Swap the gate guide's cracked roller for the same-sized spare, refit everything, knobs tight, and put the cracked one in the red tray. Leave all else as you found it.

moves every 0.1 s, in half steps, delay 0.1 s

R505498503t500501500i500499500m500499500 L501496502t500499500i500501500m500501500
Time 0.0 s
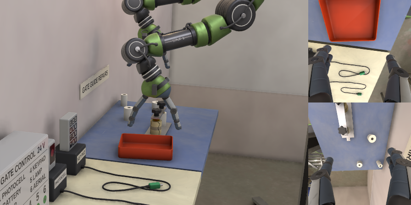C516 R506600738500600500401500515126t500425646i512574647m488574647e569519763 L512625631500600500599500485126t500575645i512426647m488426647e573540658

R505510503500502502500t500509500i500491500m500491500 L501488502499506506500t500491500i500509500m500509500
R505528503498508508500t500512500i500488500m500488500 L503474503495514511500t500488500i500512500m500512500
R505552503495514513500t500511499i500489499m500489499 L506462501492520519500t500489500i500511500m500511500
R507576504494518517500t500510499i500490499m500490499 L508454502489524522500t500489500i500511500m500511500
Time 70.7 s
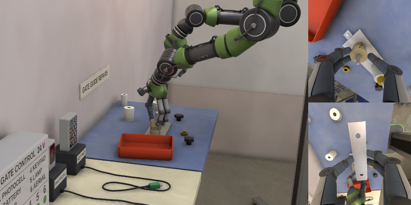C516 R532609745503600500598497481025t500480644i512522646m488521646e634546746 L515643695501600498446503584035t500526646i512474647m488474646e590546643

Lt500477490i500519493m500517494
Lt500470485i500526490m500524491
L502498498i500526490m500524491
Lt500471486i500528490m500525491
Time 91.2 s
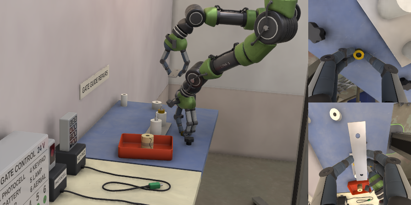C516 R532609745503600500598497481025t500480644i512521646m488521646e634546746 L541654699502600497446503584022t500519645i512480647m488481647e601547637

Lt500489497i500509498m500509497
hold
hold
L502490500
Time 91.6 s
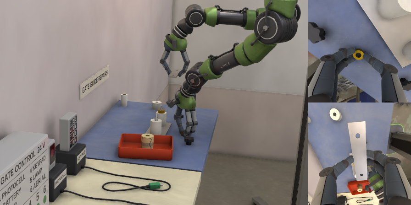C516 R532609745503600500598497481025t500480644i512521646m488521646e634546746 L541654699502600497446503584017t500516645i512482646m488483646e600547637

L502478498
L502458498
L502440498
L498416500
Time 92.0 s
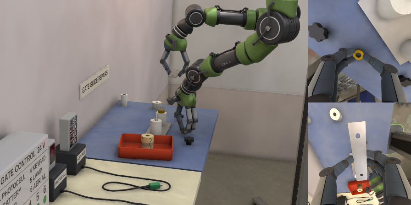C516 R532609745503600500598497481025t500480644i512521646m488521646e634546746 L541650699502600497447503584017t500516645i512481646m488483646e602547636

Rt500531484i500474489m500474489 L492402498
L470402496
L445414491498500500500
L413440487
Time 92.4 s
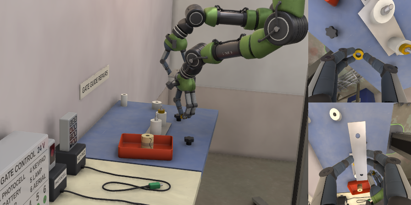C516 R532609745503600500598497481025t500480644i512521646m488521645e634546746 L539635699502600498446503584017t500516645i512481646m488483646e607547632

L393462486
L389480485
L403490486498500500500
L431500489
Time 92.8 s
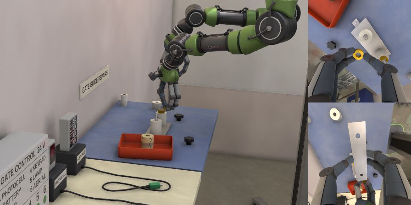C516 R532609745503600500598497481025t500480644i512521646m488521645e634546746 L522629697502600497446504584017t500516645i512481646m488483646e601547637

L461508493
L482510497500500500500
hold
hold
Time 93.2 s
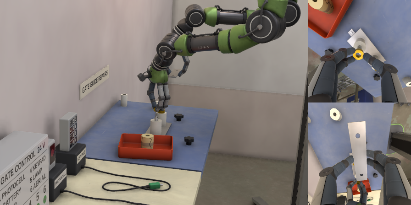C516 R532609745503600500598497481025t500480644i512521646m488521645e634546746 L515630695503600496447505584017t500516645i512481646m488483646e594547641

L502500498
hold
Lt500493497i500509497
hold
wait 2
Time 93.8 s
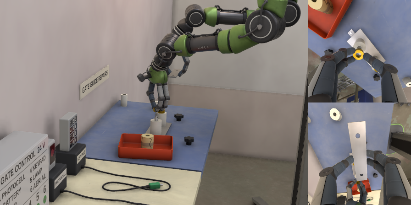C516 R532609745503600500598497481025t500480644i512521646m488521645e634546746 L515630695503600496447504584017t500516645i512482646m488483646e594547641

L502506500
L502514500500500502500
L502522500
L500526500
